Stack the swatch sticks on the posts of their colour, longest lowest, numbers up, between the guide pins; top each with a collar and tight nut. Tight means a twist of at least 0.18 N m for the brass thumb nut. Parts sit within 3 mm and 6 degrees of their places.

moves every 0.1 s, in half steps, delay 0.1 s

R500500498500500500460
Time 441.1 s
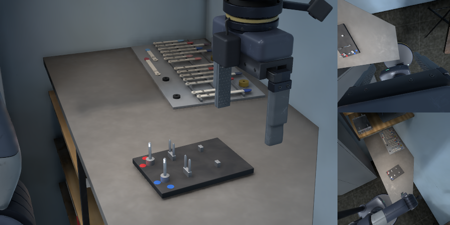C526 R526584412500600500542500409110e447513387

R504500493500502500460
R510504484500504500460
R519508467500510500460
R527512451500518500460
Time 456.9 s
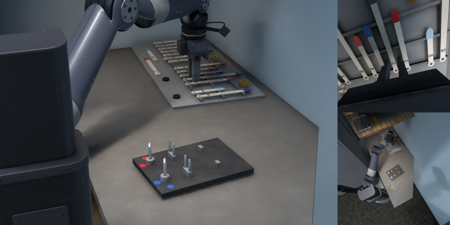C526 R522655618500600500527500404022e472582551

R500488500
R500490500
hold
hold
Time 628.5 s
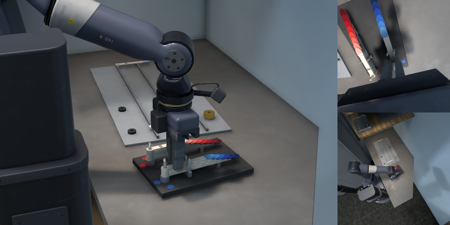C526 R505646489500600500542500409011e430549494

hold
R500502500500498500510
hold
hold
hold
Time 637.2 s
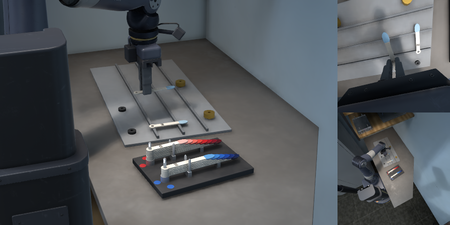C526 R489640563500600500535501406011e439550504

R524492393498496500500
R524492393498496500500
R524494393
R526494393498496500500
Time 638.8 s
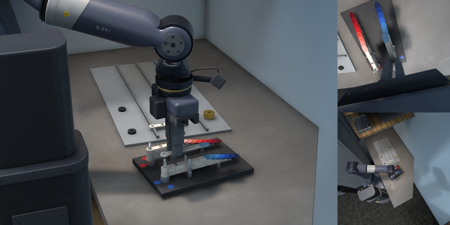C526 R504639489500600500542500409011e426549494

R502500502
hold
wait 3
R502500502
hold
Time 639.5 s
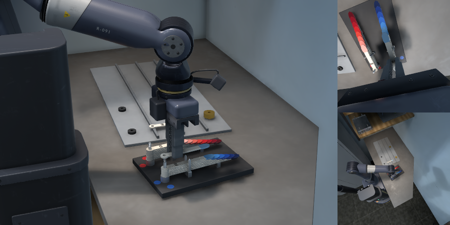C526 R504640489500600500542500409011e426549494

R500500502
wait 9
R500504500
R500506500
R500510500
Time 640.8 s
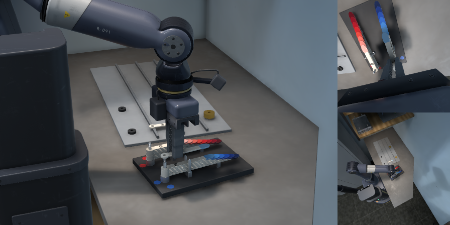C526 R504640489500600500542500409011e427549494

R500510500
R500512500
R500512500
R500512502
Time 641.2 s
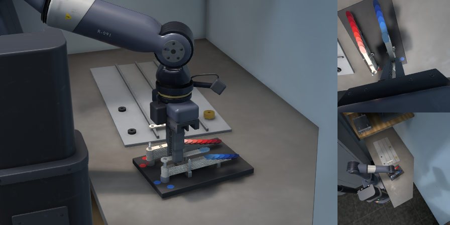C526 R504642489500600500542500409011e428549494

R500510502
R500510500
R500510500
R500508500
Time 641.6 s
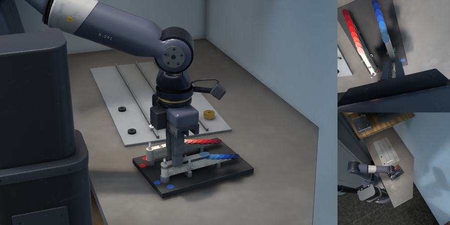C526 R504645489500600500542500409011e429549494

hold
hold
R500500502500498500510
hold
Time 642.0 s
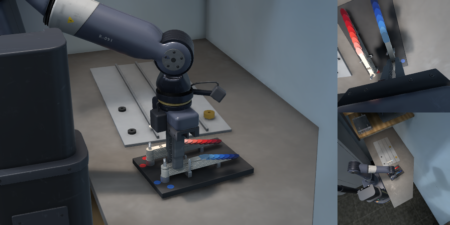C526 R504646489500600500542500409011e429549494

hold
hold
R500500500
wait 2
R500488500
R500474502
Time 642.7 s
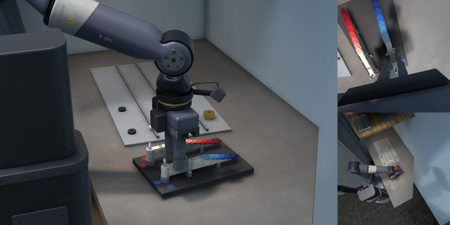C526 R504646489500600500543500410021e429549494

R501460506500502500500
R499456516
R495468540500502500500
R492482566500504500500
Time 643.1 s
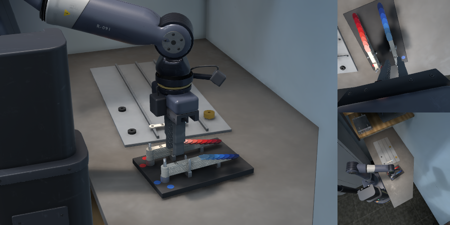C526 R504637492500600500542500409021e426549494

R491492588500508500500
R490498600500510500500
R489508606500510500500
R488516608502510500500
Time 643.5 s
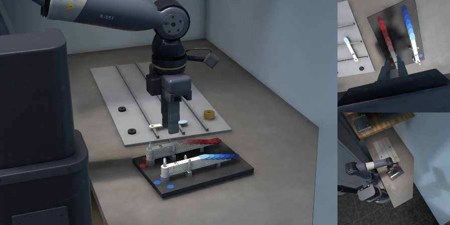C526 R502636511500600499536499407021e425549493

R487526604502510500500
R489532598502510500500
R490528590502508500500
R491520580502506500500
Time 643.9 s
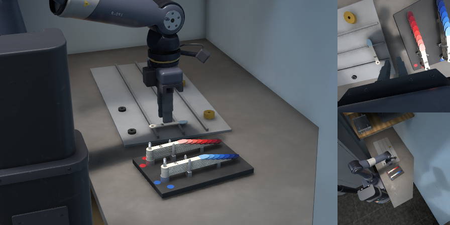C526 R500642533500600499529499404021e432549495

R492516564502504500500
R495514550
R497512530
R499510514
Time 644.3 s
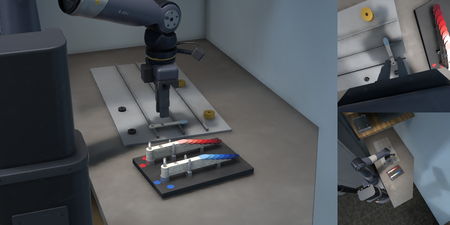C526 R499645546500600499527499404021e438549500

R501506506
hold
hold
hold
R498512500
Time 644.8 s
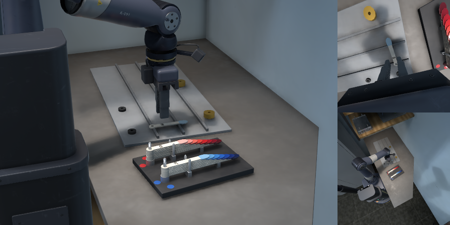C526 R499646547500600500527500404021e439549501

R496522501
R496526501
R498524502
R500518502
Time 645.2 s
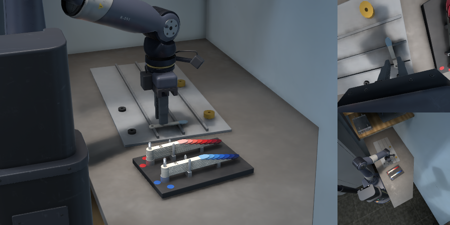C526 R498651547500600500527500404021e441550502

R500512500
hold
hold
R500500500500502500479
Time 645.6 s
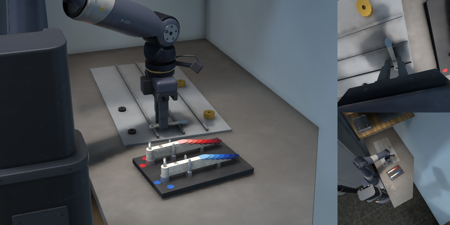C526 R498653547500600500527500404021e442550503

hold
R500500500500500500500
hold
hold
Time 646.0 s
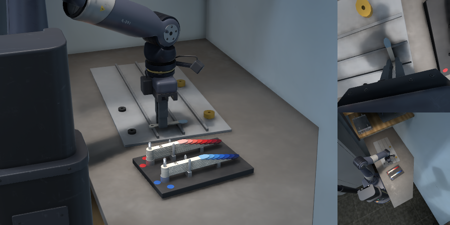C526 R498653547500600500526500404011e442550503

hold
R500488500
R498474498
R501462486
R505456468500498500500
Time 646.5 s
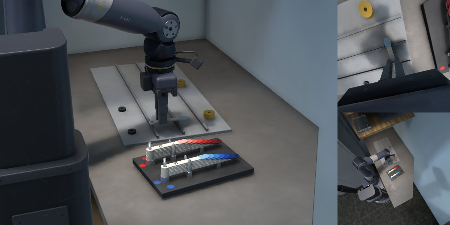C526 R498649546500600500527500404011e441550502

R508462444500496500500
R509470422500494500500
R510472410498492500500
R511468404498490500500
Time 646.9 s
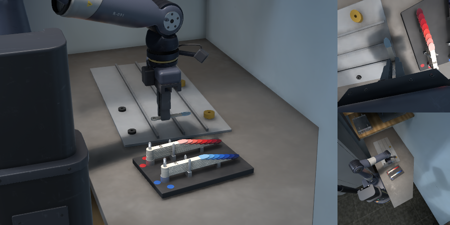C526 R500641533500600501530501405011e434549496

R512472400498490500500
R514478399498490500500
R514488399498490500500
R514496401498490502500
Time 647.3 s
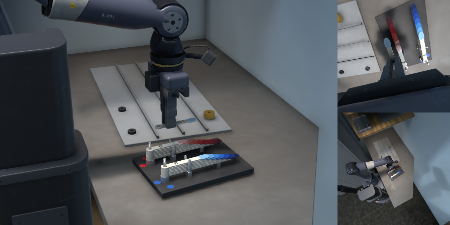C526 R502636511500600501537501407011e425549493

R511502412498492502500
R509502422498494500500
R507508440
R505516458
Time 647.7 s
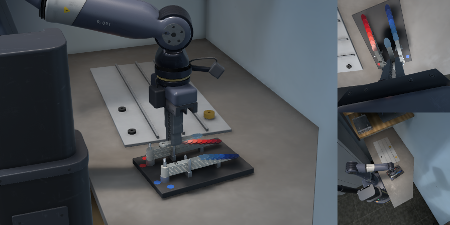C526 R504636493500600501542501409011e425549494

R505518479
R502514492
R500508500
hold
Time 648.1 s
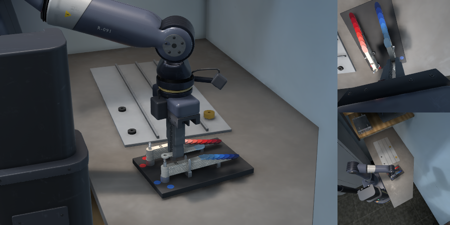C526 R504639489500600500542500409011e427549494

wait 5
R500502500
R500504500
R500506502
R500508502
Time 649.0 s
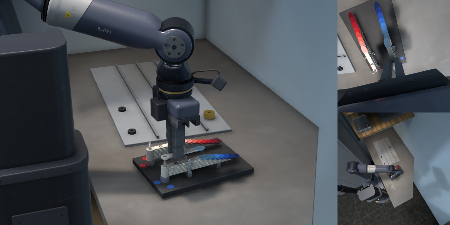C526 R505640489500600500542500409011e427549494

R500510500
R500512500
R500512500
R500512502
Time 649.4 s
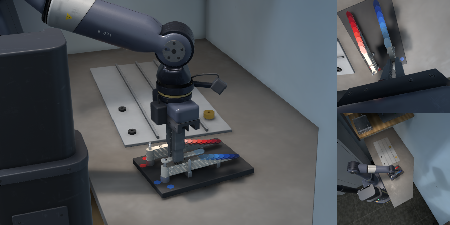C526 R505642489500600500542500409011e428549494

R500510502
R500510500
R500508500
hold
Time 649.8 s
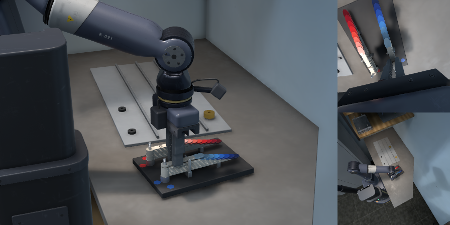C526 R504645489500600500542500409011e429549494

hold
R502502500500500500510
hold
hold
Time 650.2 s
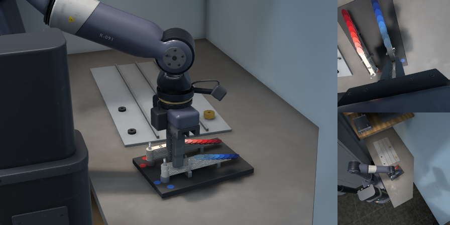C526 R505645489499600500542500409016e430549494

hold
R500498502
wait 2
R500488500
R500474502
R496462507
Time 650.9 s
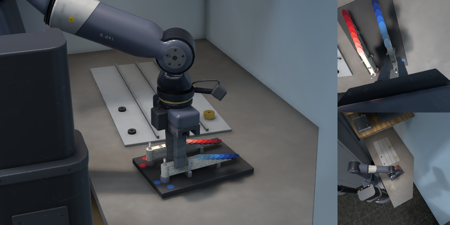C526 R505644489500600500542500409021e429549494

R492460519500500500512
R481470541
R469484565
R461494584
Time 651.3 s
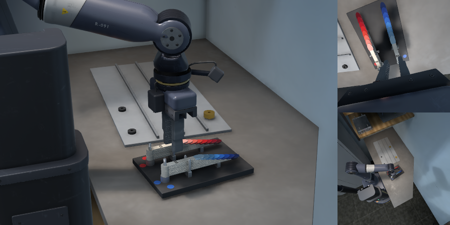C526 R503636494500600500542500409031e423549494

R457500595
R456510599
R456518599
R456528597
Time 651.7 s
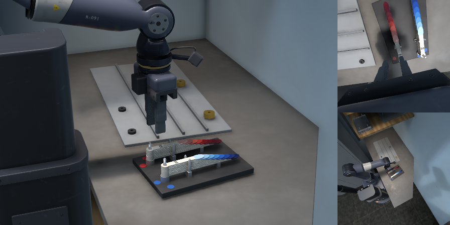C526 R494636513500600499542500409033e418550490

R457532593
R463528584
R467522575
R473518558
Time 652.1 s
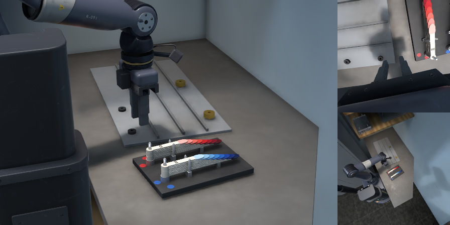C526 R485642533500600499542499409033e423549488

R480520543
R489518524
R495514511
R500508502
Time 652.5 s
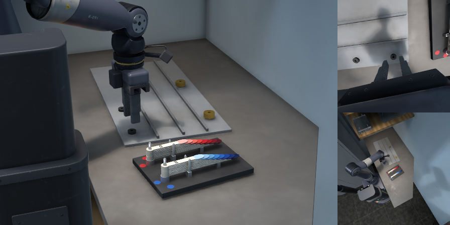C526 R481646542500600500542500409033e427549491

R502504500
hold
hold
hold
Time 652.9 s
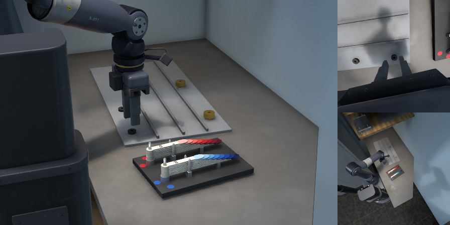C526 R481647543500600500542500409033e428549491

R498510500
R497522497
R497528497
R498526498
R500518500
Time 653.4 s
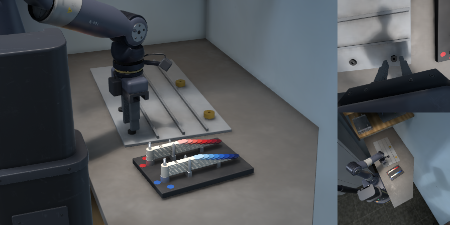C526 R480651542500600500542500409033e429549492

R500512500
hold
hold
R500500500500500500467
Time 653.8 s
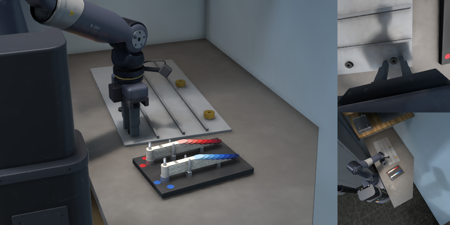C526 R480654542500600500542500409033e430549494

hold
hold
hold
hold
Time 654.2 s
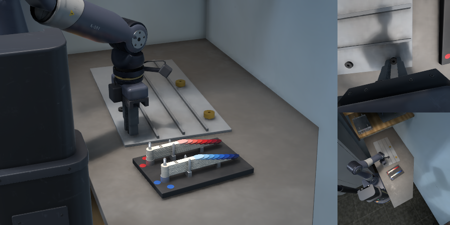C526 R480654542500600500542500409019e430549494

hold
R502488500
R502474498
R502458492
R503450484
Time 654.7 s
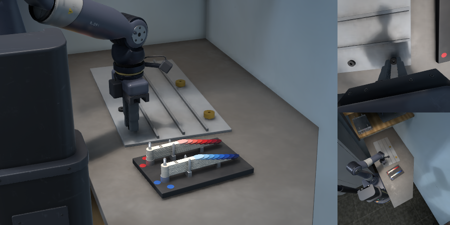C526 R481651542500600500542500409019e429549492

R511456468
R517466449
R521466431
R524462419
